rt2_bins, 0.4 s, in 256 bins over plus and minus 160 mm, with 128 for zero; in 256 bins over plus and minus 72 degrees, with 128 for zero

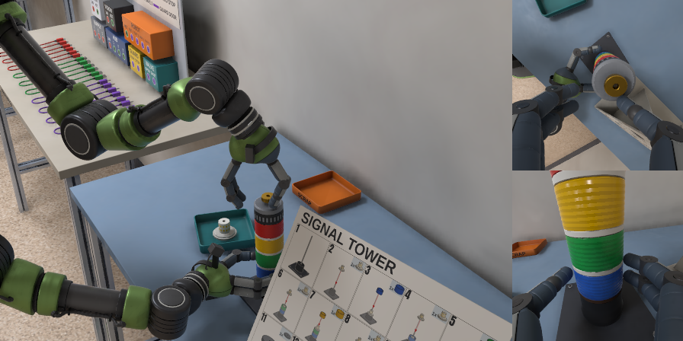R 661 -89 68, 93 36 -9, 36 -93 0, 62, tips 0 -40 145, 12 39 147, -12 39 147. L 643 -105 242, 0 1 -100, 98 -22 0, 45, tips 0 32 146, 12 -30 147, -12 -30 147. Base. Camera 653 -1173 923, -1 87 -50, 100 -1 -3

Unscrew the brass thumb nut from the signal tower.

0 128 128 128 128 128 128 178 128 132 128 128 124 128 128 124 128 136 130 128 128 128 183 162 128 128 128 128 128 128 128 128 128 128 128 128
